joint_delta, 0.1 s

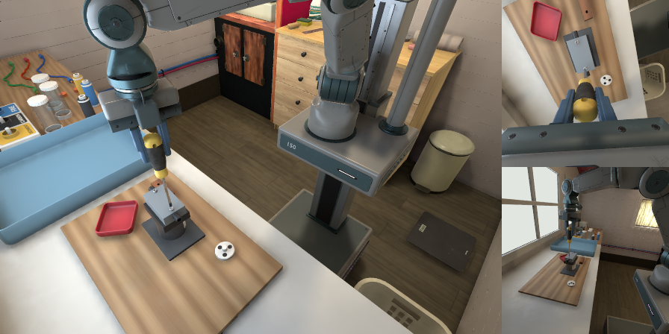R joints -24 37 -52 77 29 79 -101, 619 -69 295, 1 0 -100, -96 29 -1, 29. Torso joints 528. Camera 793 328 616, -54 -50 -67, -68 74 0

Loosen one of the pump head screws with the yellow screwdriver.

R476527440497545520761491 T501
